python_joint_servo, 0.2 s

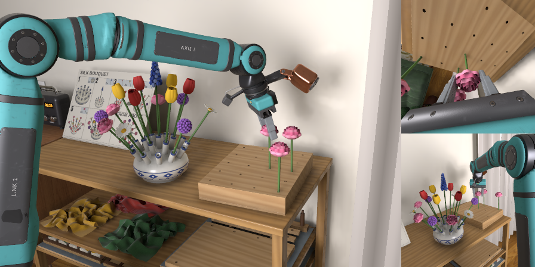R joints -45 9 96 -6 58 21, 601 509 166, 26 13 -96, -45 89 0, 49. Base. Camera 740 -611 570, -28 90 -34, 96 28 -6
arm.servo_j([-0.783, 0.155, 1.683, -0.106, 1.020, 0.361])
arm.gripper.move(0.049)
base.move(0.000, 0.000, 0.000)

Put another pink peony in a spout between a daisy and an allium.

arm.servo_j([-0.783, 0.155, 1.678, -0.107, 1.026, 0.360])
arm.gripper.move(0.039)
